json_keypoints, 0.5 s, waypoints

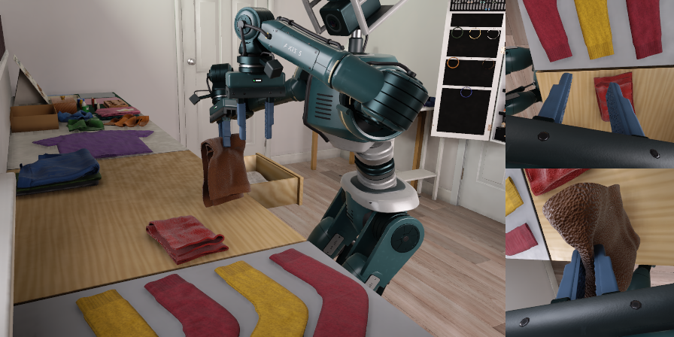R 378 -64 1003, 1 44 -90, 29 -86 -41, 12. L 360 327 1125, -1 2 -100, 100 0 -1, 41. Base. Camera 519 1219 1337, -16 -94 -30, -99 17 1
{"right": {"points": [377.3, -116.1, 1111.3, 373.3, -50.1, 1009.8, 382.7, -77.5, 996.6]}, "left": {"points": [361.2, 324.6, 1245.2, 390.0, 327.3, 1124.8, 329.0, 327.0, 1125.7]}, "base": [0.0, 0.0, 0.000]}

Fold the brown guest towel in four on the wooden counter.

{"right": {"points": [378.5, -121.9, 1080.5, 373.8, -51.7, 982.4, 381.6, -73.8, 969.9]}, "left": {"points": [361.2, 324.5, 1245.2, 390.0, 327.3, 1124.8, 329.0, 327.0, 1125.7]}, "base": [0.0, 0.1, 0.000]}
